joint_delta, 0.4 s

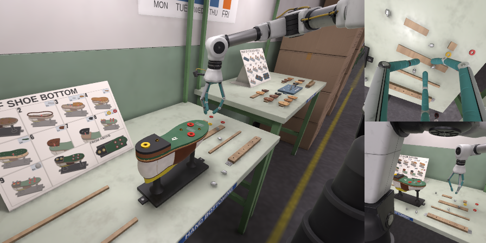R joints 78 62 -96 93 -97 74 -37, 498 -318 121, 0 0 -100, -34 -94 0, 32, tips 0 -22 199, 20 11 199, -20 11 199. Torso joints 455. Base. Camera 242 495 482, 39 -80 -45, -89 -46 5

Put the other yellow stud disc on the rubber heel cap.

R436513493371519420497501t500500500i501500500m500500500 B500500500
